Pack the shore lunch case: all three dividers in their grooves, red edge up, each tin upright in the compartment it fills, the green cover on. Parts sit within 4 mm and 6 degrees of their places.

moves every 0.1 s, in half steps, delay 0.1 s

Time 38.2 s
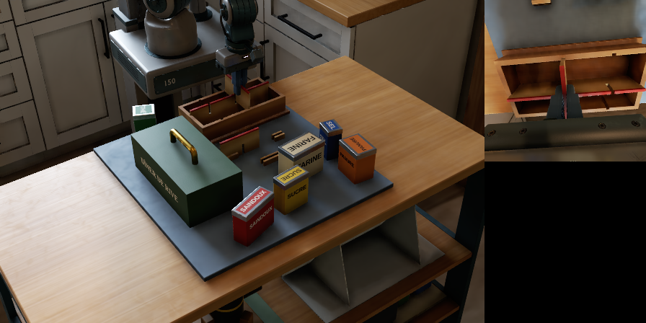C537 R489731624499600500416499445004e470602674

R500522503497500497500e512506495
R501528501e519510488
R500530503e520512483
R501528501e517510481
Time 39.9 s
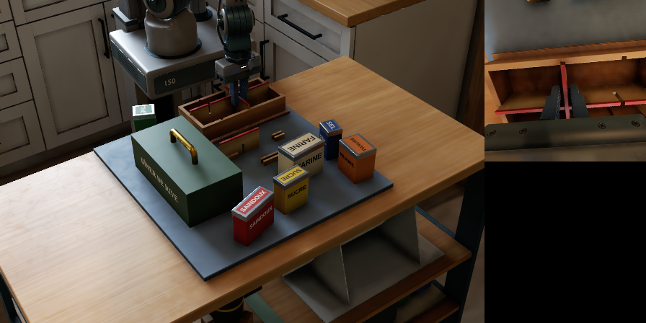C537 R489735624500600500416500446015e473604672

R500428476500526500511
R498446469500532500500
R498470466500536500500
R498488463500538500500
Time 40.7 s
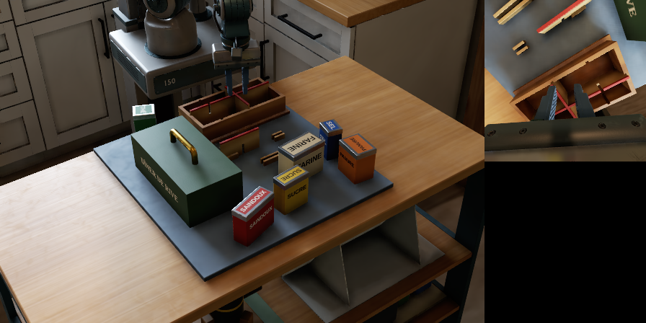C537 R488723610500600500400500495026e472604672

R497498465500538500500
R498498463499538499500
R498498463499538499500e528516487
R498498466500540500500e531516487
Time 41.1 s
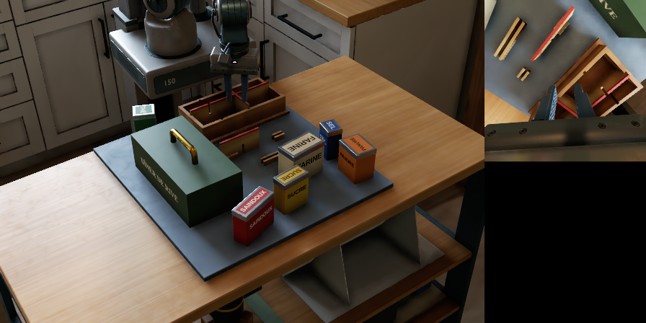C537 R487722601501600500404501527026e477607669

R500498465500538500500
R497500465500538500500
R497500465500538500500
R500498465500538500500
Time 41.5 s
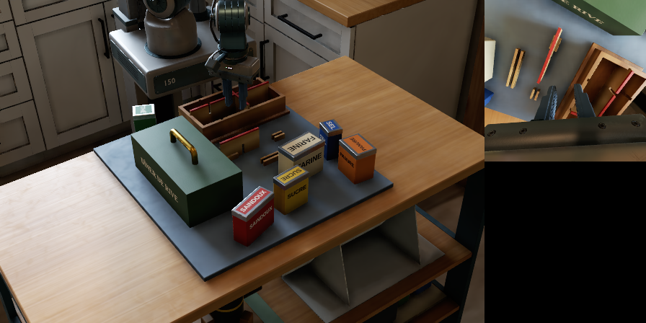C537 R487722594500600500414500551026e483610665

R498498463499538501500
R497500465499538501500
R498502466499536499500
R498504469499532499500
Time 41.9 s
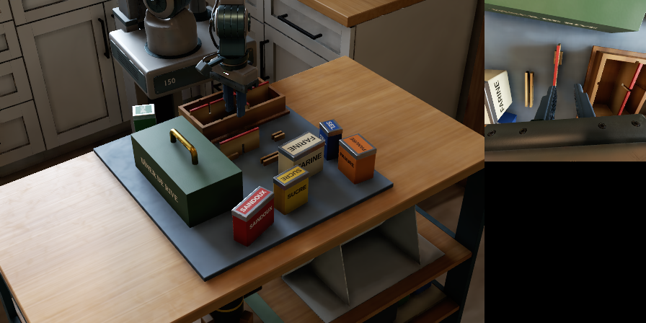C537 R487722587500600500432500573026e487615661

R500506473500528500500
R499512483500520500500
R499514489500512500500
R498508496
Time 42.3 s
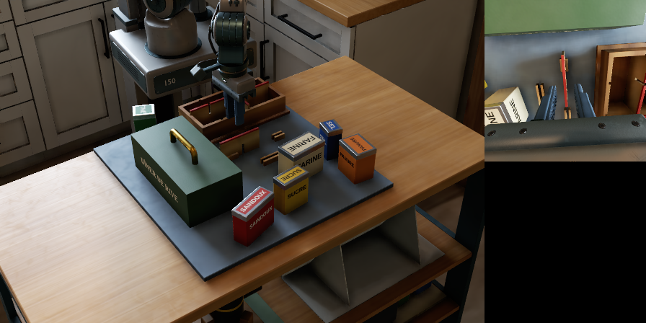C537 R486724582500600500445501583026e490618657

hold
hold
R500512500
R500526500
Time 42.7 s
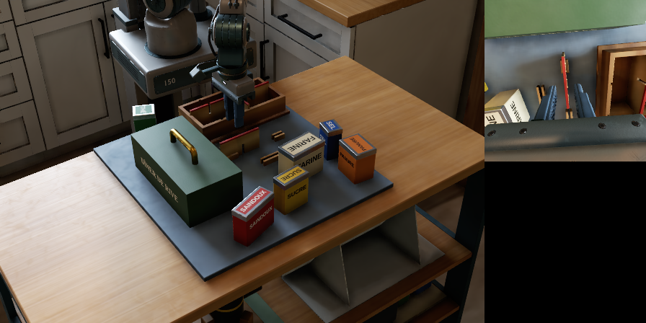C537 R487726582500600500445500583026e491619656

R501542501
R500550500
R500552500
R500548500
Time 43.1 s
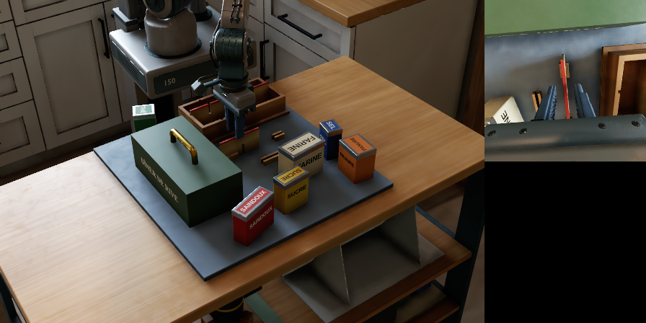C537 R487736582500600500445500583026e493623652

R500534500
R500522500e508512494
Re507508498
hold
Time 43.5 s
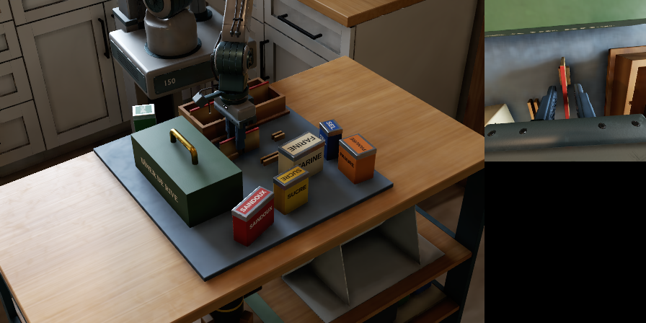C537 R487741582500600500445500583026e495626650

hold
R500500500500500500474
hold
hold
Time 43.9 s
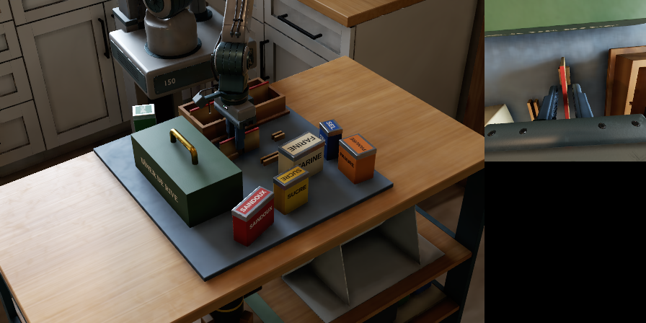C537 R487741582500600499445500583004e495626650

hold
R500498500
R500482500
R499464501500498500500
R496444507500492500500
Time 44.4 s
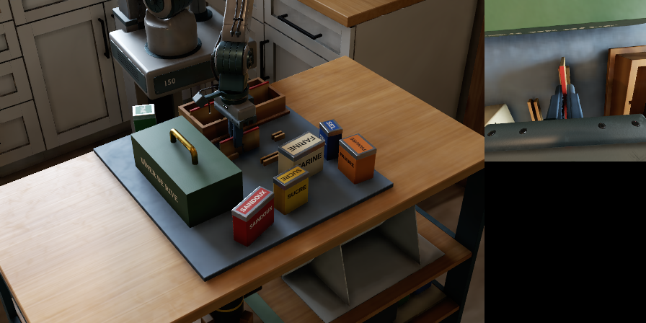C537 R487737582500600499444501583004e494624652

R495436512500482500500
R491454519500472500500
R488478522500468500500
R487490523500466500500
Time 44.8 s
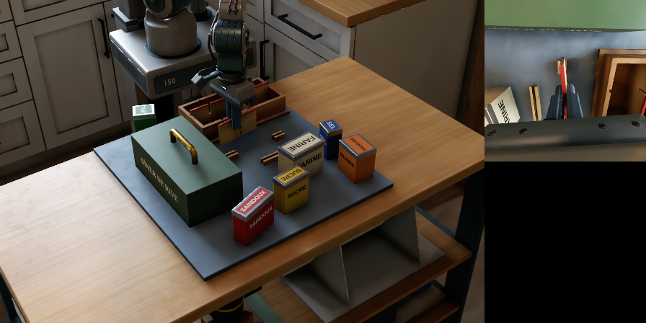C537 R485728586500600499432501573004e488616658

R487492523500464500500
R488492525500464500500
R488492525501464501500
R488492525501464501500
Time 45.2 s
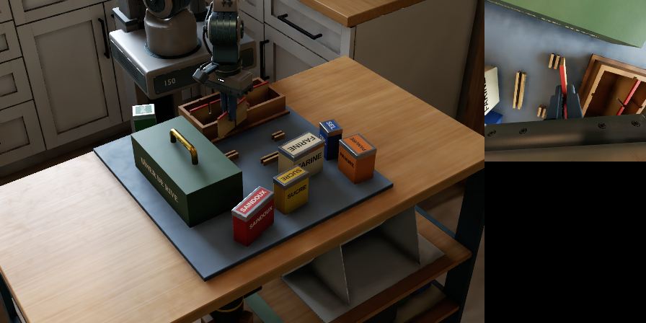C537 R482726591500600499413501550004e482612660

R488492525500464500500
R487492526500464500500
R487492523500464500500
R487492523501464501500
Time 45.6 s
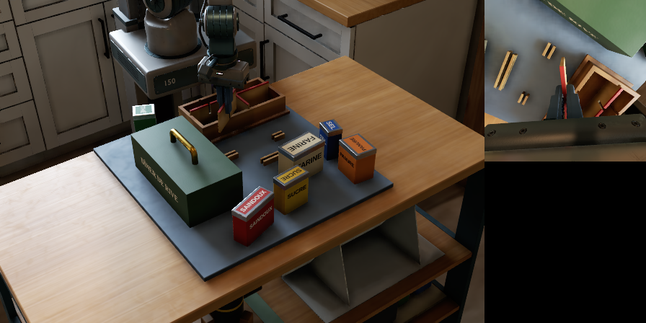C537 R480724596500600499404500527004e476608664

R487492523501464501500e480486517
R488492525500464500500e480486517
R488492525500466500500
R488492525500466500500
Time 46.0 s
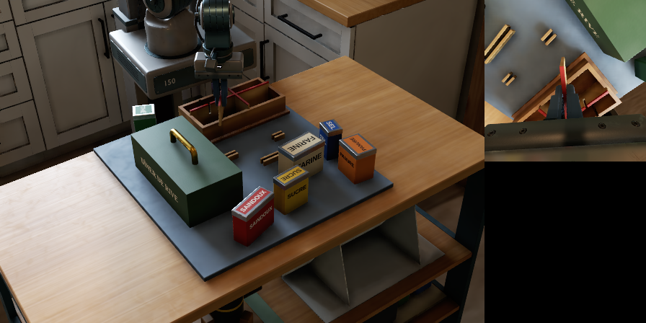C537 R477722602500600499400500497004e471604667

R487492523501464499500
R487492523500464500500
R487492523500464500500
R488492525500464500500
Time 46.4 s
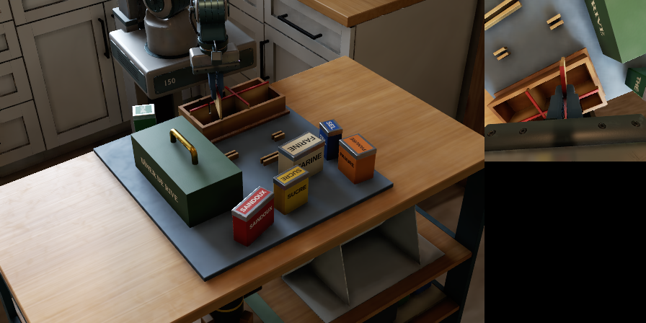C537 R474721607500600499405500470004e464601671

R488494525500466500500
R490498520501470501500
R492502517501476501500
R495508512500484500500
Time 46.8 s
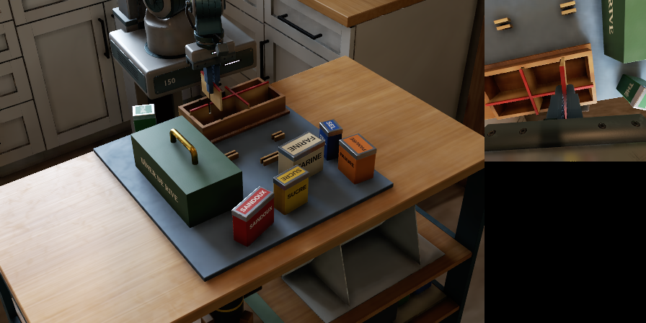C537 R472720612500600500414500449004e460600674

R496512507500490500500
R499510501
hold
hold
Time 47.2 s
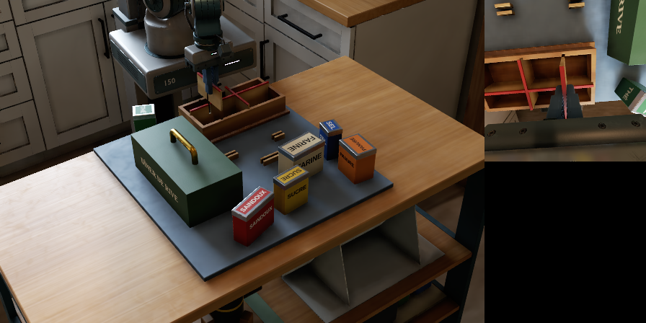C537 R472722613500600500416500445004e460600673

hold
R500508500506500503500
R500518500510500507500
R501526499510500507500
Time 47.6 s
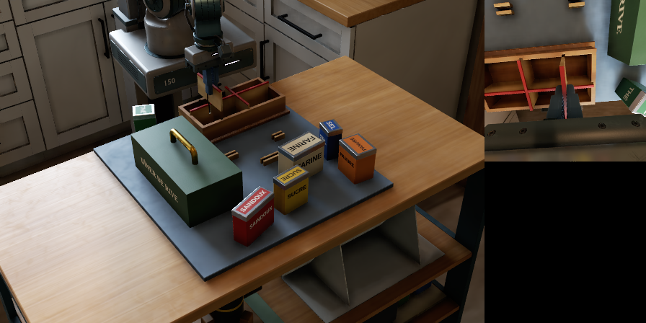C537 R472724613498600503416500445004e463601670

R500528500
R500520497501500501500
R503512497
R503514500496500496500
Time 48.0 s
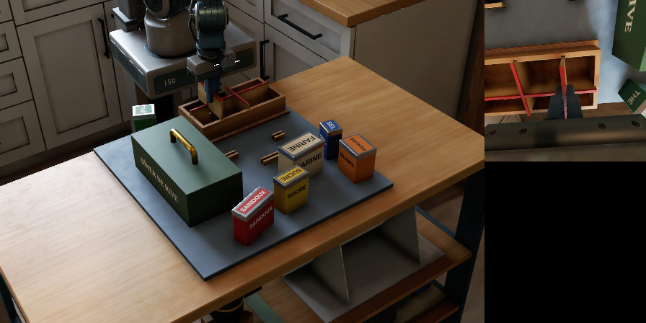C537 R472729612496600506416500445004e468604666

R500518503488500492500
R499518504490500493500
R499520504496500496500
R500526503
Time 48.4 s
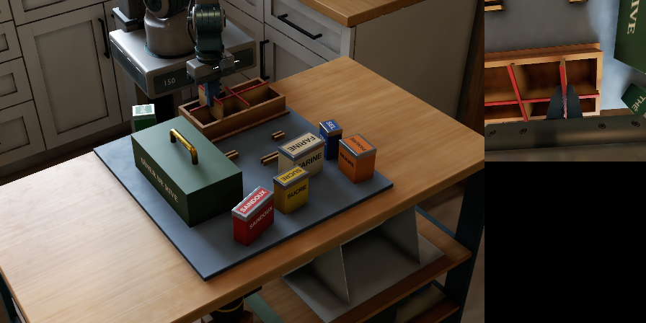C537 R472732613500600500416500445004e466603666

R500530500
R500530500
R499524501
R499514501
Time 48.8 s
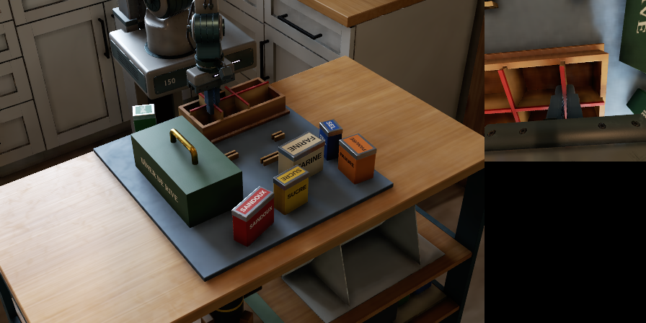C537 R472738613500600500416500445004e469606661

hold
R500502500
hold
R500502500500500500511
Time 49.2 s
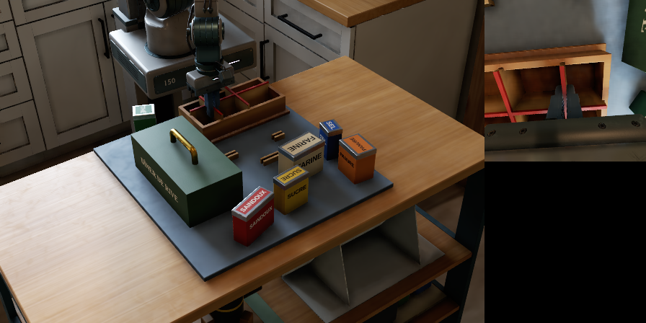C537 R472739613501600499416500445004e469606660

hold
hold
hold
R500496500
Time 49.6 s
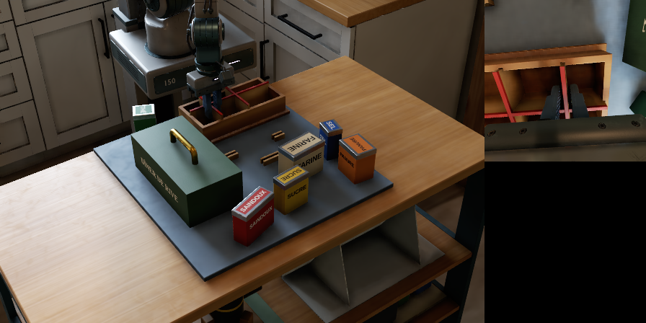C537 R472740613501600500416500445015e469606660

R500482500
R499464499
R489440498500504500500
R474424496500508500540
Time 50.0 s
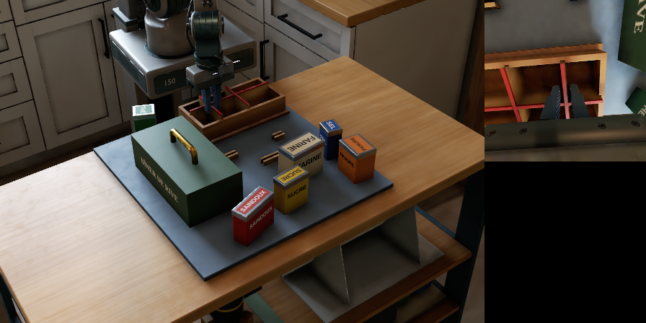C537 R470730613501600499415500447020e465603666

R450430490500516500540
R424448483501522501536
R408470479501526501500e474494508
R404488481500528500500
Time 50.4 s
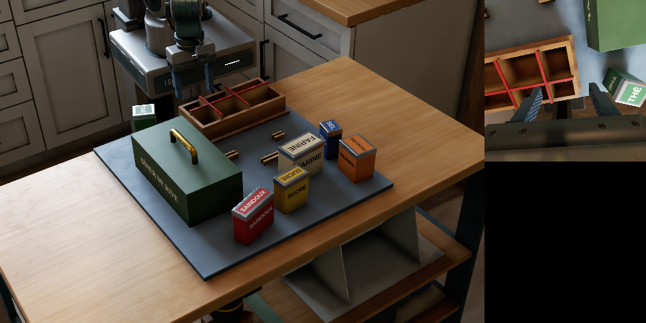C537 R456720610500600500409500459071e455599672

R404498481500530500500
R406502479499530501500
R418506480499524501500
R434508486500520500500
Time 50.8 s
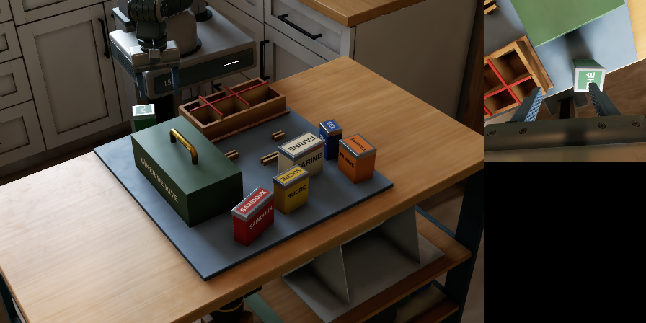C537 R436720606500600499402500480071e453600667

R456512492501514501500
R476514494
R490508496499502501500
hold
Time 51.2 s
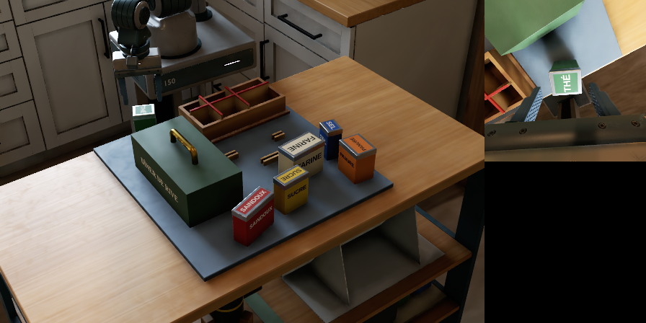C537 R429722604500600499401500486071e454602663

hold
hold
R501514499
R500526500
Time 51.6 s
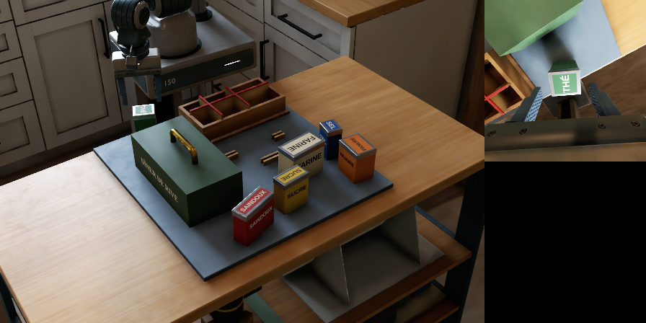C537 R429724604500600499401500486071e454602662

R500538500
R501542501
R500536500
R500522500
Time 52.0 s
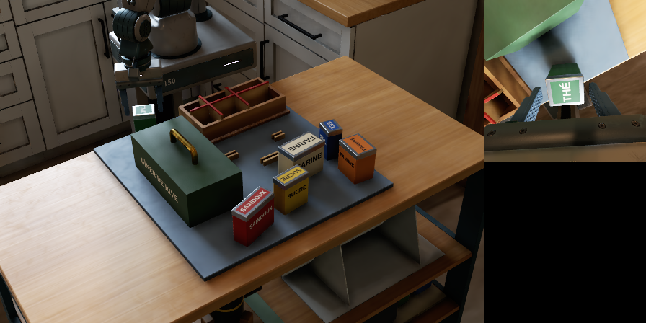C537 R429732604500600499401500486071e455605655

R500510500
hold
R500500500
R500500500500500500472
hold
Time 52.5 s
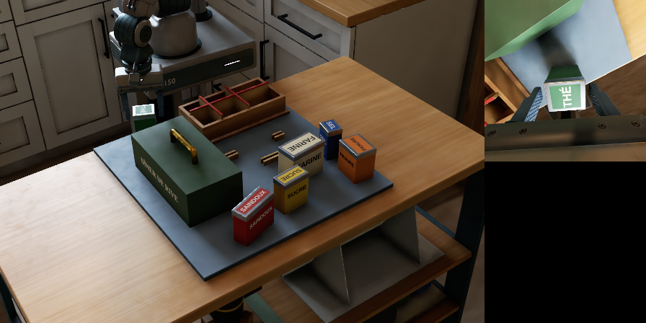C537 R429733604500600499401500486071e455606654

hold
hold
R500496500
R503482500500504500500
R508464500500508500500
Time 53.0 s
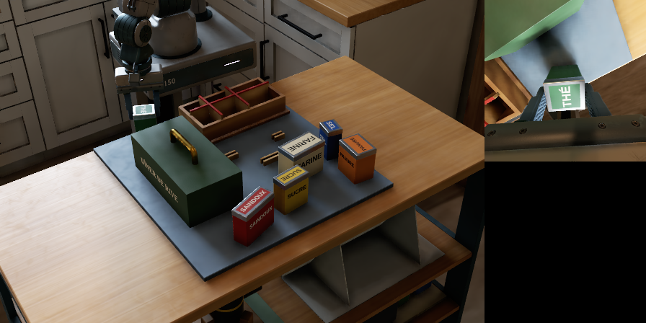C537 R429732604500600499401500486055e455605655

R523450502500520500500
R537446504500530500500
R544454505500536500500e514486547
R544464502500538500500e513490536
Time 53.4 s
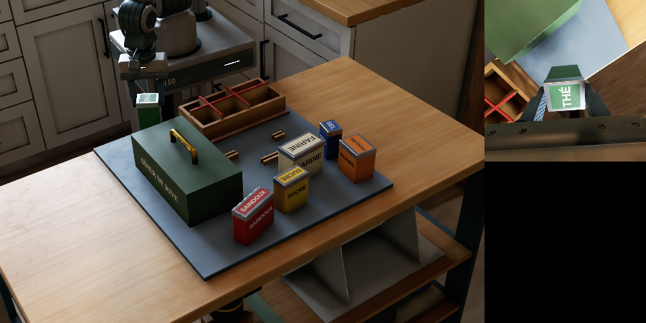C537 R435722605500600499400500504055e457601666

R544472502501538499500
R544474502501538499500
R545476503500538500500
R545476503500536500500
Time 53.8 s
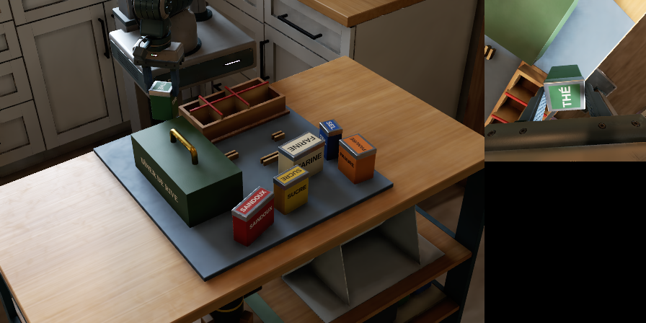C537 R445716605500600500405500532055e458600672

R544476502500538500500
R544476502500538500500
R545476503500538500500
R544478502500538500500
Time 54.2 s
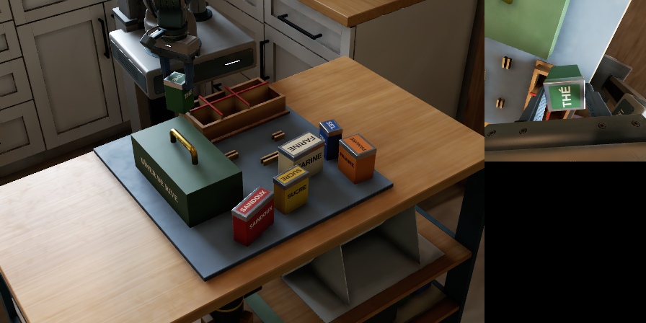C537 R455711606500600499418500557055e459599677

R543484504500538500500
R543490504500536500500
R538506502499532499500e531508504
R531522501499526499500e542512495
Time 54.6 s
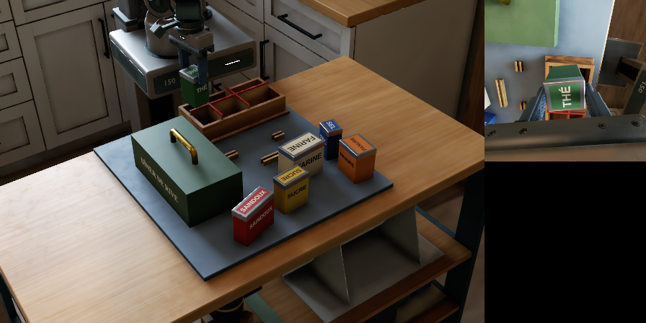C537 R465708606500600500437500578055e463599679

R518528500500516500500e535512488
R506526500
R500516500
hold
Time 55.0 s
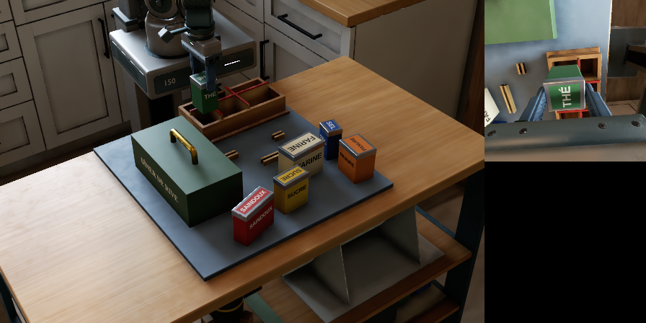C537 R468714606500600499445501584055e468601677

hold
hold
R499510499
R497522500
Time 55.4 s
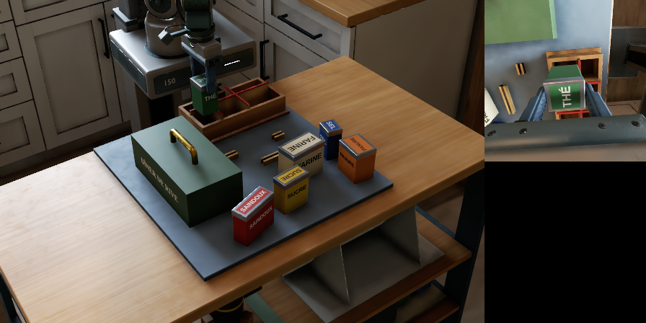C537 R468715606500600499445501584055e469602676

R500534500
R500542500
R500552500
R500554500
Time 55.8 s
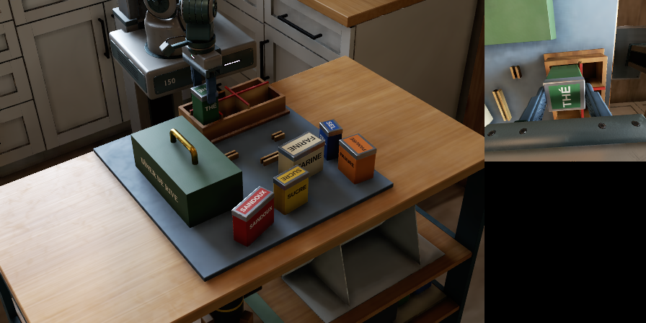C537 R468724606500600499445501584055e474605670

R499542501
R499528501
hold
R500502500
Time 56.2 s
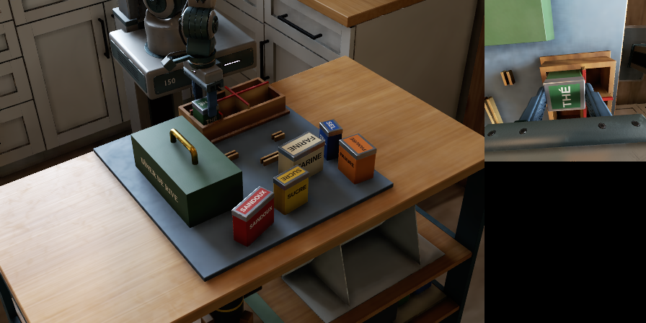C537 R468731607500600499445501584055e477607666

hold
hold
R499502499500500500511
hold
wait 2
